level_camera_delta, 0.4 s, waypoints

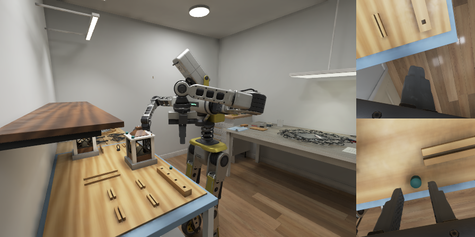R -261 431 1249, 0 100 0, -55 0 83, 36. L 16 200 633, 0 100 0, 100 0 6, 0. Base. Camera 486, 0 17 99, 100 1 0

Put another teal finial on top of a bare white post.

R498532499 L500500500 B500500500
